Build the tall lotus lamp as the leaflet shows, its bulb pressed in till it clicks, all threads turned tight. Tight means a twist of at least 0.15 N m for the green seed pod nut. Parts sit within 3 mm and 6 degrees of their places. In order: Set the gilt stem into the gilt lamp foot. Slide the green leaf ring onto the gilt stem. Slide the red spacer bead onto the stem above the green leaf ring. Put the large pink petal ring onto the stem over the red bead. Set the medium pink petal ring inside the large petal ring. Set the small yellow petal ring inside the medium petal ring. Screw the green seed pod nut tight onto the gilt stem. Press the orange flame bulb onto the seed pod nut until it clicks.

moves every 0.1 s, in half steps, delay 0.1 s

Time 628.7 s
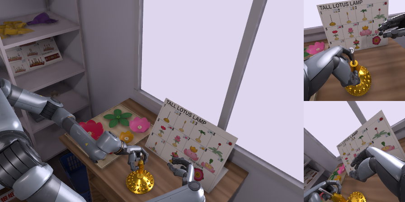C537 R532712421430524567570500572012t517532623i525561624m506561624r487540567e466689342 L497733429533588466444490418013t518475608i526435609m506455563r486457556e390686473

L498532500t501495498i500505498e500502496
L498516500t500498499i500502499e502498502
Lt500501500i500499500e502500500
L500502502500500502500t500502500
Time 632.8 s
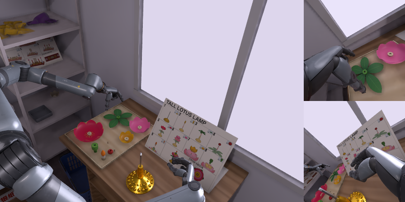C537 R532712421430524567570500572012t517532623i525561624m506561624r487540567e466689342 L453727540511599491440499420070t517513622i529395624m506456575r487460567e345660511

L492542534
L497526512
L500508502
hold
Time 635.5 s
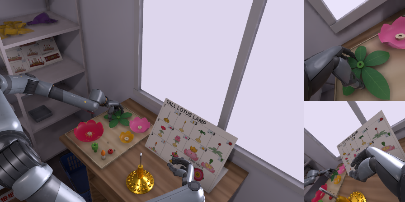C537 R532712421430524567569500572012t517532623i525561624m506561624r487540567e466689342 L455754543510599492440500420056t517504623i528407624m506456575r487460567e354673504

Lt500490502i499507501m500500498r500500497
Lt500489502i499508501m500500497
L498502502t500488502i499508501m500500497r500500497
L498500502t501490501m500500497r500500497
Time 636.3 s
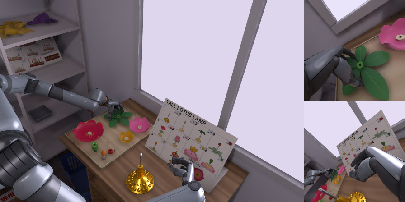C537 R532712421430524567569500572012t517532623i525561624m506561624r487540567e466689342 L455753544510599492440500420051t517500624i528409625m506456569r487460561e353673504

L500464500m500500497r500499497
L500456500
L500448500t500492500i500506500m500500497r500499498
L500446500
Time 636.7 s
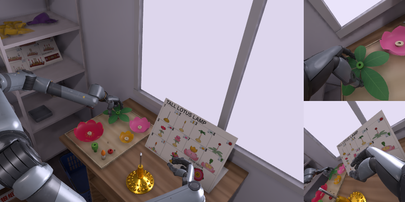C537 R532712421430524567569500572012t517532623i525561624m506561624r487540567e466689342 L454744544511599492440500420049t517500624i527412625m506456566r487459558e351670506

L500464498
L500488500m500499499r500499499
hold
hold
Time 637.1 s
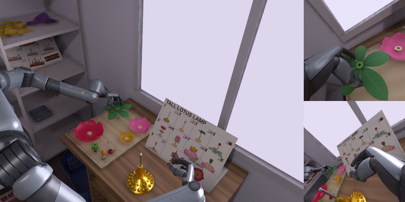C537 R532712421430524567569500572012t517532623i525561624m506561624r487540567e466689342 L454738544510599492440500420048t516499623i527412625m506456564r487458557e349666508

L504476490e498482508
L509452478
L516438459
L527438439498502500500
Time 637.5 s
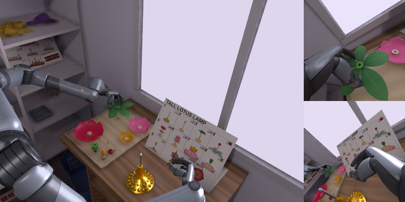C537 R532712421430524567569500572012t517532623i525561624m506561624r487540567e466689342 L456732541510599492440500420049t516499623i527412625m506455564r486457556e349664509

L534442426498506500500
L536452420498508502500
L538456416498508502500e528492501
L538460414498508502500e534492500
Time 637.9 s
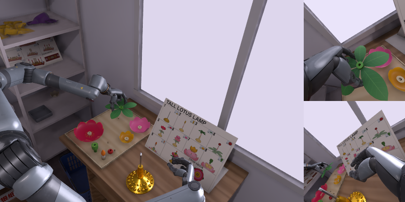C537 R532712421430524567569500572012t517532623i525561624m506561624r487540567e466689342 L463720524510599491437499422049t516499623i527412625m506455564r486457556e351661510

L538464412496510502500e538496496
L539466410496512500500e540500494
L541468410498510500500e544502492
L541470410498510502500e551502489
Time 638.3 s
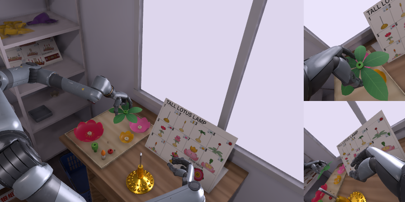C537 R532712421430524567569500572012t517532623i525561624m506561624r487540567e466689342 L471712505509599488431497427049t516499623i527412625m506455564r486457556e359660509

L541472408496510502500e555500485
L539474410496510502500
L541474410498510500500
L541474408498510500500
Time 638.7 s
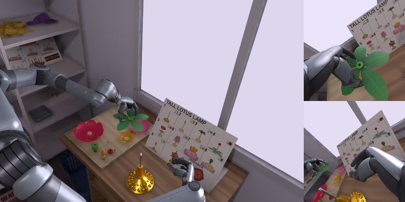C537 R532712421430524567570500572012t517532623i525561624m506561624r487540567e466689342 L480706485506599486426495433049t516499623i527412625m506455564r486457556e370661506

L541476408498508500500
L539478410498508500500e562494469
L536482414e560490467
L532486423500504500500
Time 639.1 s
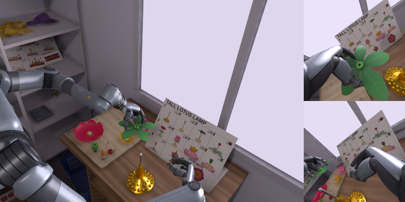C537 R532712421430524567569500572012t517532623i525561624m506561624r487540567e466689342 L489701465505599484422494437049t516499623i527412625m506455564r486457556e384661500

L525496443500502500500
L516502461
L507502480
hold
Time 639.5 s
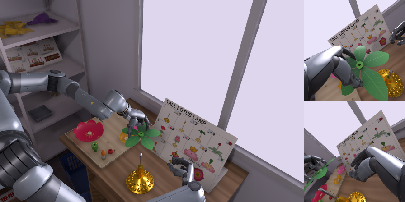C537 R532712421430524567570500572012t517532623i525561624m506561624r487540567e466689342 L493700454505599484422494438049t516499623i527412625m506455564r486457556e393660493

hold
hold
L501500484
L502500464
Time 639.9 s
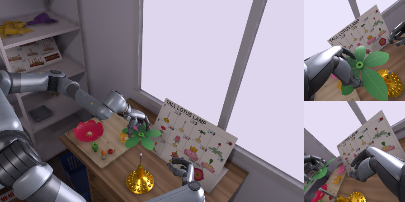C537 R532712421430524567569500572012t517532623i525561624m506561624r487540567e466689342 L493700454505599484422494438049t516499623i527412625m506455564r486457556e393660493

L503502446
L501506436
L501508436
L501508442e525500473
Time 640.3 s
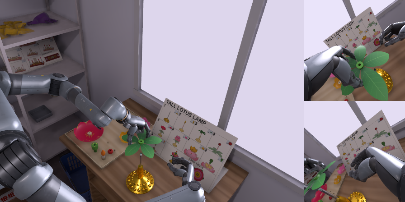C537 R532712421430524567569500572012t517532623i525561624m506561624r487540567e466689342 L494701442505599484422494438049t516499623i527412625m506455564r486457556e397662488

L500508458
L499506472
L501502486
hold
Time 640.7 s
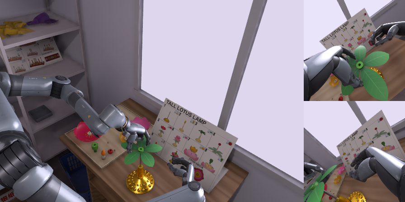C537 R532712421430524567569500572012t517532623i525561624m506561624r487540567e466689342 L494703433505599484422494438049t516499623i527412625m506455564r486457556e401662484

hold
L500504498
L500508498500500502500
L500510498
L500510500
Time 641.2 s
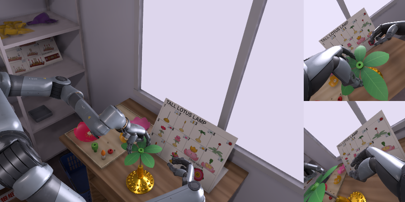C537 R532712421430524567569500572012t517532623i525561624m506561624r487540567e466689342 L494704433505599484422494438049t516499623i527412625m506455564r486457556e401662483

L500510500
L498508502
L498506502
hold
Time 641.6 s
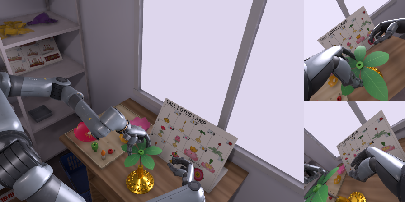C537 R532712421430524567569500572012t517532623i525561624m506561624r487540567e466689342 L494706433504599484422493438049t516499623i527412625m506455564r486457556e401663482

L500500500
hold
L500502500
L500514500
L500530500
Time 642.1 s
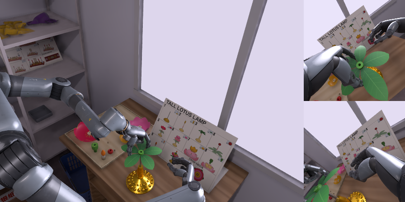C537 R532712421430524567569500572012t517532623i525561624m506561624r487540567e466689342 L494707433504599484422494438049t516499623i527412625m506455564r486457556e401663482

L500548498
L500562498
L500566500e494518492
L500562500
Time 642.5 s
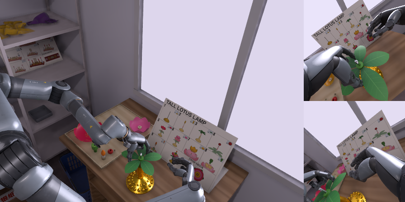C537 R532712421430524567569500572012t517532623i525561624m506561624r487540567e466689342 L494718433504599484422493438048t516499623i527412625m506455564r486457556e400667481

L500546500
L498532500t501495501i500505501
L500514500t501498500i500502500
Lt500501500i500499500
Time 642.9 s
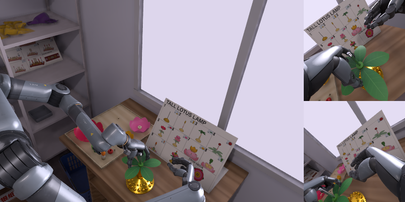C537 R532712421430524567569500572012t517532623i525561624m506561624r487540567e466689342 L494727433504599484422493438049t516499623i527411625m506455564r486457556e399671479

Lt500501500i500499500
Lt500502500i500498500
Lt500502500i500498500
Lt501506500i501494500m500500502r500501502
Lt501512499i501488500m500501505r500501505
Lt502515497i502483497m500502507r500501505
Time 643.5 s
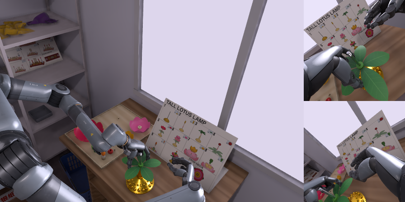C537 R532712421430524567569500572012t517532623i525561624m506561624r487540567e466689342 L494727433504599484422494438054t515502623i528408625m506455564r486458557e399671479

Lt502512496i501486495m500501507r500501505
Lt502508497i501492496m500500506r500501505
Lt502504498r500501505
Lt502501499
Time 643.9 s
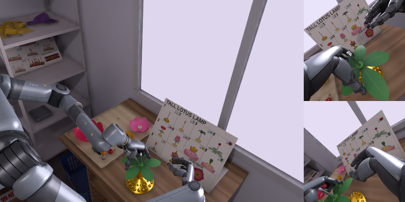C537 R532712421430524567569500572012t517532623i525561624m506561624r487540567e466689342 L494727433504599484422494438075t517517620i529394623m506457572r487459563e399671479

Lt501498501m500500501
Lt501495502i500496498
Lt501492503
Lt501492503i500497499
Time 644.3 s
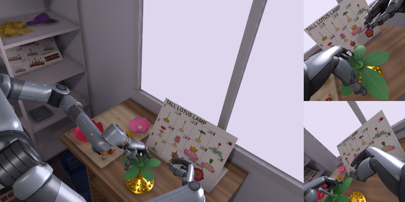C537 R532712421430524567569500572012t517532623i525561624m506561624r487540567e466689342 L494727433504599484422494438075t517517620i529393623m506457574r487460566e399671479

Lt501492503
Lt501494502i500498499
Lt502494501
Li500501500
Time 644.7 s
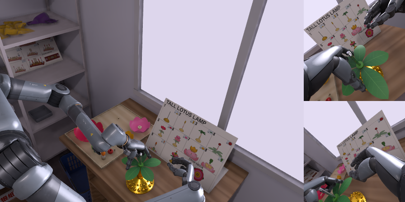C537 R532712421430524567569500572012t517532623i525561624m506561624r487540567e466689342 L494727433504599484422494438069t517509623i529392623m506457574r487460566e399671479

Lt502498500i500501500
Li500501500
Lt501501499i500501500
Li500503501
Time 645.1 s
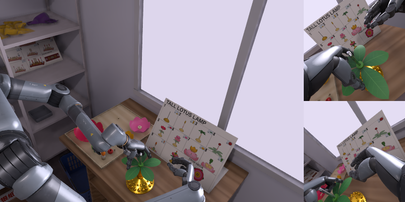C537 R532712421430524567569500572012t517532623i525561624m506561624r487540567e466689342 L494727433504599484422493438065t517507623i529393623m506457574r487460566e399671479

Li499504501
Lt501500501i499506502
Li499507502
Lt502499501i499507502
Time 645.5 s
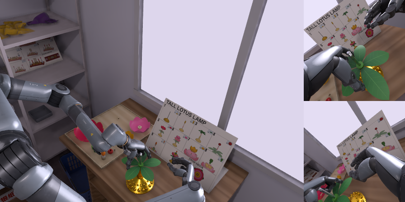C537 R532712421430524567569500572012t517532623i525561624m506561624r487540567e466689342 L494727433504599484422494438065t517509622i529397624m506457574r487460566e399671479

Lt502499500i499507502
Li500506502
Li500505501
Li500504501
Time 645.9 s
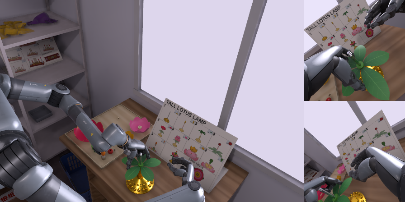C537 R532712421430524567569500572012t517532623i525561624m506561624r487540567e466689342 L494727433504599484422494438062t517508622i528404626m506457574r487460566e399671479

hold
hold
Li500501500
hold
Li500500499
Li500499500
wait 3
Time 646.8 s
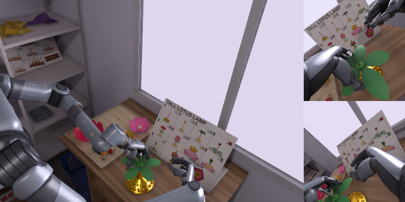C537 R532712421430524567569500572012t517532623i525561624m506561624r487540567e466689342 L494727433504599484422494438061t518508622i528404626m506457574r487460566e399671479

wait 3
Li500499500
hold
Li500499499
Li500499499
hold
hold
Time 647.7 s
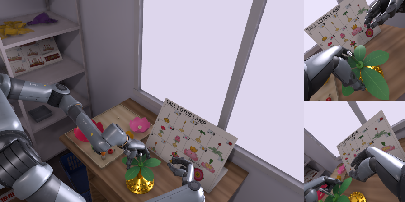C537 R532712421430524567569500572012t517532623i525561624m506561624r487540567e466689342 L494727433504599484422494438062t518508622i528403625m506457574r487460566e399671479

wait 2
Li500500501
Li500501501
hold
Li500502500
Li500500499
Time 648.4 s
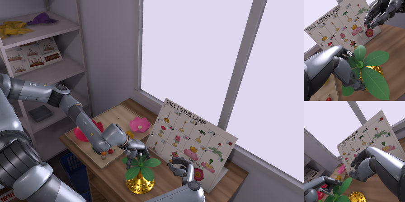C537 R532712421430524567569500572012t517532623i525561624m506561624r487540567e466689342 L494727433504599484422494438061t518508622i528403626m506457574r487460566e399671479

Li500499499
Li500498499
hold
Li500499500
Lt501500500i500500501
Li500501501
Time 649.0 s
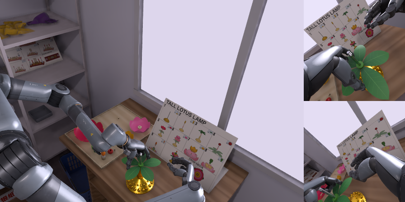C537 R532712421430524567569500572012t517532623i525561624m506561624r487540567e466689342 L494727433504599484422494438062t518508622i528403625m506457574r487460566e399671479

Li500502501
Li500502500
Li500501500
Li500500499
Li500499499
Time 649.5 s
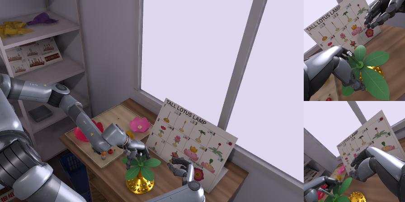C537 R532712421430524567569500572012t517532623i525561624m506561624r487540567e466689342 L494727433504599484422494438061t517508622i528404626m506457574r487460566e399671479

hold
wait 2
Li500500501
Li500501501
Li500502501
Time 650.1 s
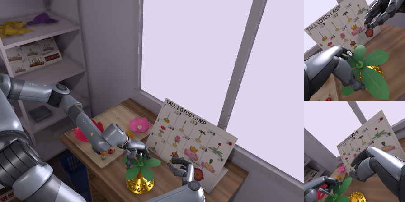C537 R532712421430524567569500572012t517532623i525561624m506561624r487540567e466689342 L494727433504599484422494438062t517508622i528403626m506457574r487460566e399671479

Lt502500500
hold
Li500501500
hold
Li500500499
Li500499500
Li500499500
hold
hold
hold
hold
Lt501500500
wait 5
Li500499500
hold
hold
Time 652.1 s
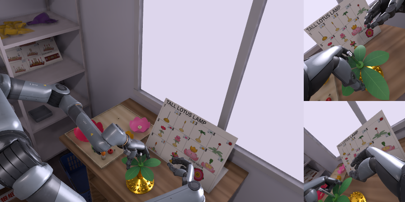C537 R532712421430524567569500572012t517532623i525561624m506561624r487540567e466689342 L494727433504599484422494438062t517508622i528403626m506457574r487460566e399671479

hold
Li500500499
Li500499499
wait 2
Li500499500
Li500501500
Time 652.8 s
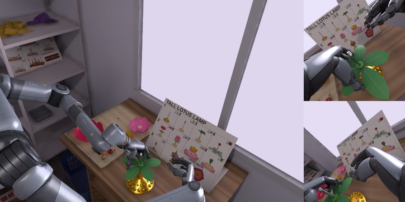C537 R532712421430524567569500572012t517532623i525561624m506561624r487540567e466689342 L494727433504599484422494438062t517508622i528402625m506457574r487460566e399671479

L500494498i500502501
L500478500
L498456504t500489503i499506501
L491436516t499486499i499509498
L480430531500506498500t499484492i499508496e484472543
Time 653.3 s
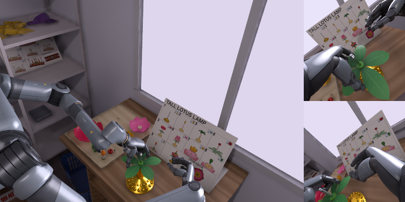C537 R532712421430524567569500572012t517532623i525561624m506561624r487540567e466689342 L494723433504599484422493438059t518507623i528405626m506457574r487460567e399670480

L466454548500520498500t500489489i501494499e459474564
L457482562498532500500t500490486i501489501
L457500564496536500500t500493494i500497501
L461508556496534498500t500500505i499513498m500500499r500500499
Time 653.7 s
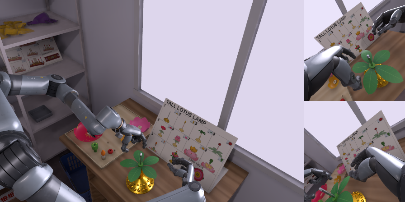C537 R532712421430524568570500572012t517532623i525561624m506561624r487540567e466689342 L488713442503599483414494449041t517488613i528404625m506457574r487460567e391665492

L466512548498534498500t500503503i500503500m500500501r500500501
L468514544498536500500t500499496i500502499
L470516545498536500500t500499493i500504492r500500501
L468518544496536500500t500498494i499513484
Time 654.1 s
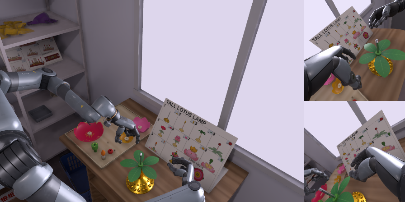C537 R532712421430524567569500572012t517532623i525561624m506561624r487540567e466689342 L480715454499598481404494474037t517487613i528409625m506457575r487460567e377663503

L468520542496536500500t500497498i499511486e459472526
L470520543496534498500t500499500i500504497e465470522
L470522543498534498500t500495499m500500498r500500498
L468526540498534498500t500498500i500502499m500499500r500500499
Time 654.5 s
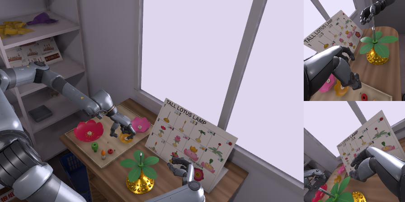C537 R532712421430524567569500572012t517532623i525561624m506561624r487540567e466689342 L473719463495598479400495501027t517484608i527423610m506457575r487460567e368658508

L466532542498536498500i500502496
L464538542498536500500m500500501r500500501
L462548538498534500500i500502499
L464556530498530500500t500499499i500504499m500500499r500499500
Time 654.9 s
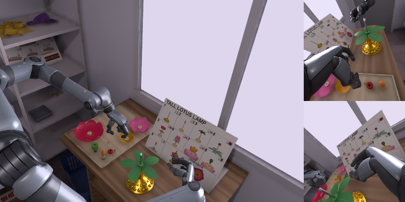C537 R532712421430524567569500572012t517532623i525561624m506561624r487540567e466689342 L465726472491597479404497527025t517482608i527424609m506456575r487460566e363654511

R500500500 L473556517498518500500t500501500i500501500m500500499r500499500
L484544503t500501500r500501500
L492524498t500501500r500501500
Lm500500501
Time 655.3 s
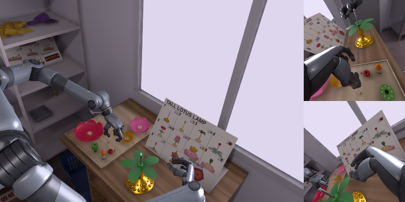C537 R532712421430524567569500572012t517532623i525561624m506561624r487540567e466689342 L459737476489597479408498540024t517482608i526426609m506456574r487459567e361658510

hold
hold
L496518494
L493540488
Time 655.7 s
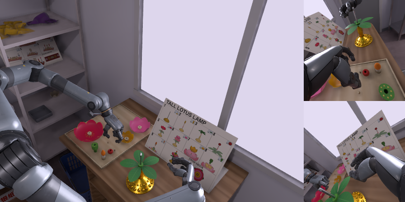C537 R532712421430524567569500572012t517532623i525561624m506561624r487540567e466689342 L459738476489597479408498540024t517482607i526426609m506456575r487460567e361658510

L489558483
L489564481e509528488
L491564484
L495556490
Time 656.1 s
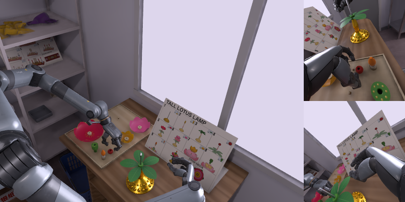C537 R532712421430524567569500572012t517532623i525561624m506561624r487540567e466689342 L457751472488597479408498540024t517482607i526426609m506456575r487460567e362663508

L496542496
L496528498
L500512500
L498510500t500498501i500502501
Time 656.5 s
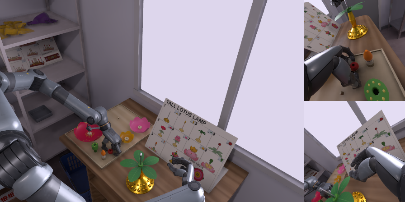C537 R532712421430524567569500572012t517532623i525561624m506561624r487540567e466689342 L456758471489597479408498540024t517482607i526426608m506456575r487460567e364668505

Lt500496501i500505501
hold
Li500505500
Lt500496500i500505500
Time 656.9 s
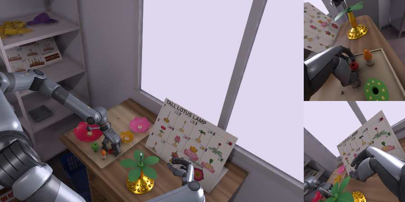C537 R532712421430524567569500572012t517532623i525561624m506561624r487540567e466689342 L456758471489597479408498540021t518480607i526430609m506456575r487460567e364668505

Li500505500
Li499504501
Lt499497501i499504501
Lt499500501i500500501
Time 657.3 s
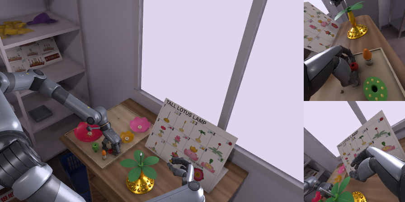C537 R532712421430524567569500572012t517532623i525561624m506561624r487540567e466689342 L456758471489597479408498540015t518477606i526435608m506456575r487460567e364668505

Lt499499500i500502499m500500499
Lt500497500i500504498m500500497r500500497
Lt500495500i500505498
Lm500500497r500500497
L498504498t500495500i500507498m500500497r500500497
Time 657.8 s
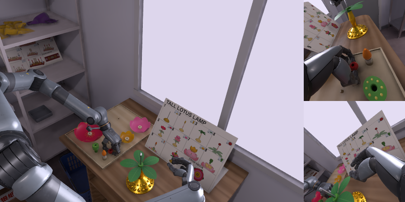C537 R532712421430524567569500572012t517532623i525561624m506561624r487540567e466689342 L456758471489597479408498540012t518475606i526436608m506456573r487460564e364668505

L498498498m500500497r500500497
L500490498i499508497m500500497r500500497
L500478500
L500460500t500498499i499506498m500500497r500500497
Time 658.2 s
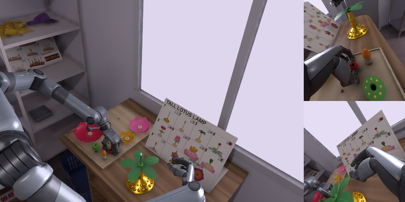C537 R532712421430524567569500572012t517532623i525561624m506561624r487540567e466689342 L456757471488597479408497540012t517474608i526436609m506456569r487460561e363668505

L498448500t500500499i499504499m500500497r500499498
L500442500
L500444500r500498500e495468514
L500464500
